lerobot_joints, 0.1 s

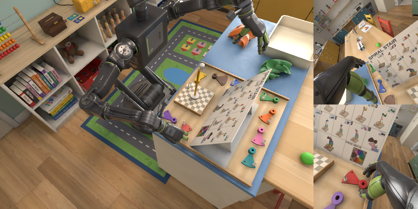R joints 56 79 -51 100 94 -54 22, 495 -366 812, -1 39 -92, 100 2 0, 43, tips 15 17 125, 24 76 126, 6 75 125, -10 40 67, -21 39 59. L joints 116 6 -70 52 70 -97 43, 590 31 1101, 0 0 -100, -100 0 0, 96, tips 15 12 123, 21 -106 124, 4 -106 125, -13 -107 122, -28 -104 102. Torso joints 228. Base. Camera 687 -735 1713, -35 41 -84, 82 58 -6
{"right_j1.pos": 55.5, "right_j2.pos": 79.4, "right_j3.pos": -50.8, "right_j4.pos": 99.7, "right_j5.pos": 93.8, "right_j6.pos": -54.3, "right_j7.pos": 22.0, "right_grip.pos": 45, "right_thumb_x.pos": 15.2, "right_thumb_y.pos": 17.4, "right_thumb_z.pos": 124.5, "right_index_x.pos": 23.8, "right_index_y.pos": 76.0, "right_index_z.pos": 125.6, "right_middle_x.pos": 6.3, "right_middle_y.pos": 75.4, "right_middle_z.pos": 125.4, "right_ring_x.pos": -10.0, "right_ring_y.pos": 40.0, "right_ring_z.pos": 66.5, "right_little_x.pos": -21.0, "right_little_y.pos": 39.4, "right_little_z.pos": 59.3, "left_j1.pos": 116.3, "left_j2.pos": 5.7, "left_j3.pos": -70.5, "left_j4.pos": 51.7, "left_j5.pos": 70.1, "left_j6.pos": -97.5, "left_j7.pos": 42.8, "left_grip.pos": 100, "left_thumb_x.pos": 15.0, "left_thumb_y.pos": 12.0, "left_thumb_z.pos": 123.1, "left_index_x.pos": 21.1, "left_index_y.pos": -105.6, "left_index_z.pos": 124.2, "left_middle_x.pos": 4.0, "left_middle_y.pos": -106.2, "left_middle_z.pos": 125.3, "left_ring_x.pos": -12.5, "left_ring_y.pos": -106.9, "left_ring_z.pos": 121.5, "left_little_x.pos": -28.1, "left_little_y.pos": -104.4, "left_little_z.pos": 102.2, "t1.pos": 227.9, "forward.pos": 0.0, "left.pos": 0.0, "turn_left.pos": 0.0}

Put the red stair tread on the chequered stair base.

{"right_j1.pos": 53.2, "right_j2.pos": 79.5, "right_j3.pos": -51.7, "right_j4.pos": 99.7, "right_j5.pos": 93.5, "right_j6.pos": -51.2, "right_j7.pos": 21.2, "right_grip.pos": 25, "right_thumb_x.pos": 15.2, "right_thumb_y.pos": 27.1, "right_thumb_z.pos": 124.5, "right_index_x.pos": 23.8, "right_index_y.pos": 63.3, "right_index_z.pos": 125.6, "right_middle_x.pos": 6.3, "right_middle_y.pos": 63.6, "right_middle_z.pos": 125.5, "right_ring_x.pos": -10.4, "right_ring_y.pos": 40.1, "right_ring_z.pos": 65.8, "right_little_x.pos": -21.3, "right_little_y.pos": 39.4, "right_little_z.pos": 59.5, "left_j1.pos": 116.3, "left_j2.pos": 5.8, "left_j3.pos": -70.5, "left_j4.pos": 51.7, "left_j5.pos": 70.1, "left_j6.pos": -97.5, "left_j7.pos": 42.8, "left_grip.pos": 100, "left_thumb_x.pos": 15.0, "left_thumb_y.pos": 12.0, "left_thumb_z.pos": 123.1, "left_index_x.pos": 21.1, "left_index_y.pos": -105.6, "left_index_z.pos": 124.2, "left_middle_x.pos": 4.0, "left_middle_y.pos": -106.2, "left_middle_z.pos": 125.3, "left_ring_x.pos": -12.5, "left_ring_y.pos": -106.9, "left_ring_z.pos": 121.5, "left_little_x.pos": -28.1, "left_little_y.pos": -104.4, "left_little_z.pos": 102.2, "t1.pos": 227.9, "forward.pos": 0.1, "left.pos": 0.1, "turn_left.pos": 0.0}
